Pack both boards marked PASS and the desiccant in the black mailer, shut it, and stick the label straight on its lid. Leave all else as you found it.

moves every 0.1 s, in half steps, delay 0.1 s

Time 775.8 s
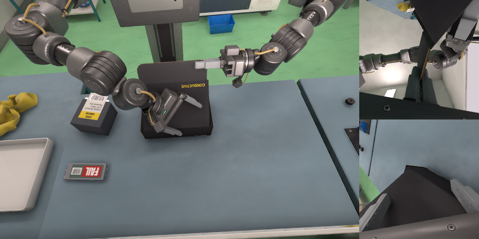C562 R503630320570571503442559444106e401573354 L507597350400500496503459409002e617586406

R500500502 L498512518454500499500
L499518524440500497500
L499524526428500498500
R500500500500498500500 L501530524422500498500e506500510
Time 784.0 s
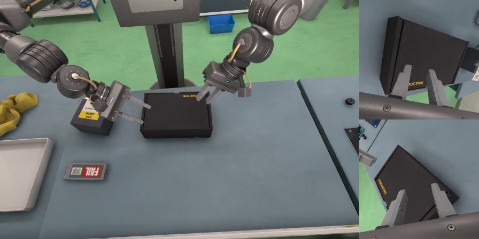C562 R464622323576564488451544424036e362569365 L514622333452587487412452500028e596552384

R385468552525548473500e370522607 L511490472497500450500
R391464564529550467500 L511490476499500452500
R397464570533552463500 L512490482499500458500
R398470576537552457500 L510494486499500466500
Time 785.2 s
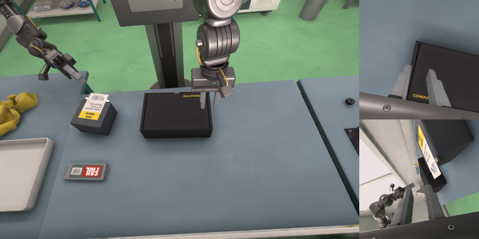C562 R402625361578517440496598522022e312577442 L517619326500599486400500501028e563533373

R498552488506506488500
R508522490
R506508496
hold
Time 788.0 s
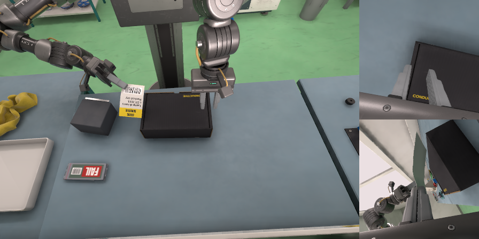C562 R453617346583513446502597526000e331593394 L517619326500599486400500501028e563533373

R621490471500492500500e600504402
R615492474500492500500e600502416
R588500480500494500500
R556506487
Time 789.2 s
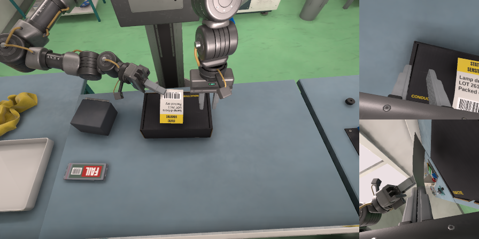C562 R483617339586514452500596528000e359596369 L515620325500599486400500501028e562533373

R498538512536500499500 L392528488
R498528514542500499500e504466490 L386530490
R498522516544500501500e504458488 L400528494
R500514514534500501500e504464490 L432530495500500500500
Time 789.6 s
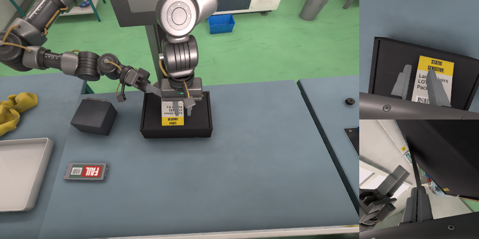C562 R482624341587526457501585552000e359594369 L494625323500599486400500501028e545538367

R502508508 L468536499
R502502504504500500500 L492538498
L500538500
R500498500500500500510 L500528500
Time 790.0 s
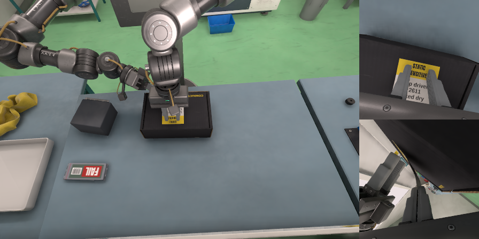C562 R483626343586531460501579561000e360590367 L487633323500599486400500501028e536543365

L500514500
hold
hold
R502500514498496502500
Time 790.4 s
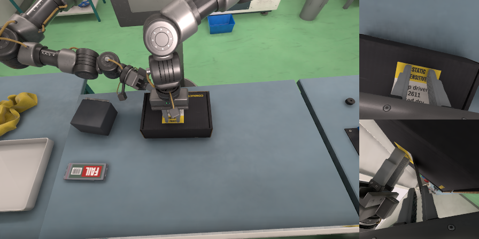C562 R482626342586531460501579561010e360590367 L487635323500599486400500501027e536545364

R505500532492490508500
R507508550480480518500
R513522564467470531500
R517542562459462539500
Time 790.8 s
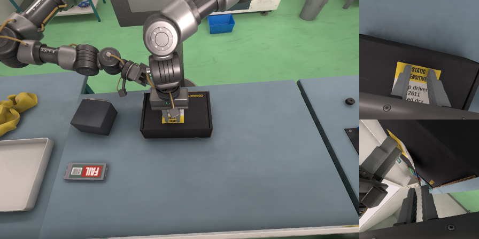C562 R483627350587535465487584553010e360588367 L487635323500599486400500501027e536545364

R517558546457460539500e540480477
R511564524463464535500e536488481
R508558508473474527500e528500485
R504542496484484514500e520502492 L500504504
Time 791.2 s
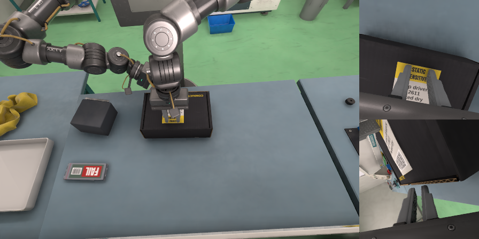C562 R486638358584549476455587520010e367585363 L487635323500599486400500501027e536545364

R502524490e510500496 L500506512
R500506492500498502500e502502500 L501506530
Re500502500 L501506550e518490504
L501508562
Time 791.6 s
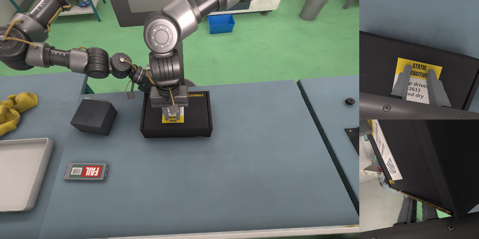C562 R487643357583552478450586513010e369586362 L487635326500599485400500501028e537545364

L501508568
L503508568
L503508564
L501508556
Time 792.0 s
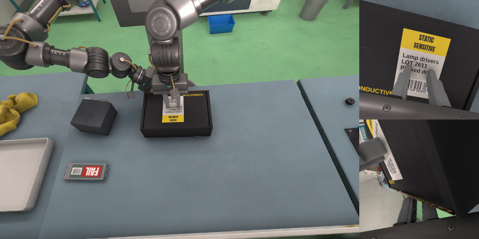C562 R487643358583552478450586513010e369586362 L487635339500599485400500501028e541543365

L501508542
R494494498 L501494528502500500532
R482488508 L500472514
R468476517500502500540 L508450502
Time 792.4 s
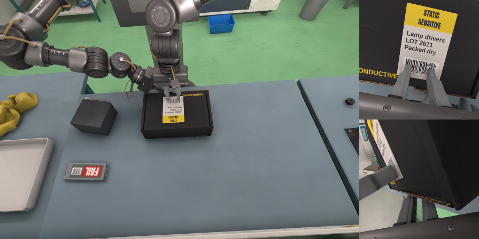C562 R486643357583552478450586513010e369586362 L488635346500599485400500501028e542542365

R460466517500502500540 L520442500
R452454515500500500540 L544446497e544460523
R440442517500500500540 L574452492e571464527
R430436509500500500540 L592454490e585468532
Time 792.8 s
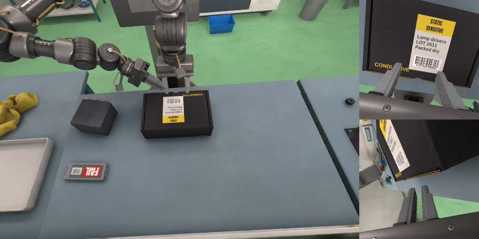C562 R476634361583551477450586514010e360580366 L494624346500599485400500501060e548535369

R426434492500498500540 L594448492
R421436474500498500540e427440564 L580452492
R419438462500500500530e429446568 L558466495e549476531
R427448464e443460561 L536482497e524480521
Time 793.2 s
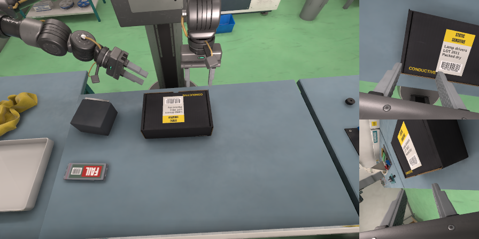C562 R461621358583552477450586513051e344568377 L512614344499599485400500501060e565528376

R447460473 L516492498
R470476487
R488490494
R498498498
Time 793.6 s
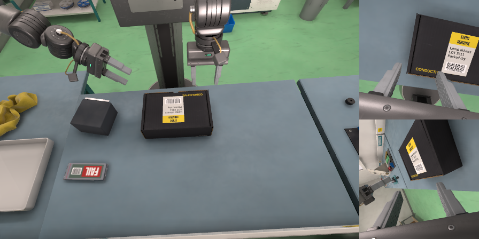C562 R451613354583551477450586514060e335562387 L515612344500599486400500501060e569526379

hold
hold
hold
hold
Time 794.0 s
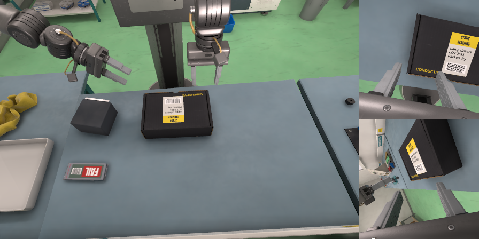C562 R451613353583552477450586514060e335562388 L515612344500599486400500501060e568526379

hold
hold
hold
hold
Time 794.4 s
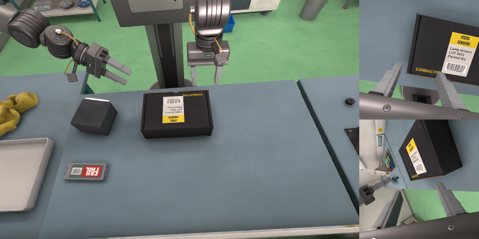C562 R451613353583552477450586514060e335562388 L515612344500599486400500501060e568526379

done
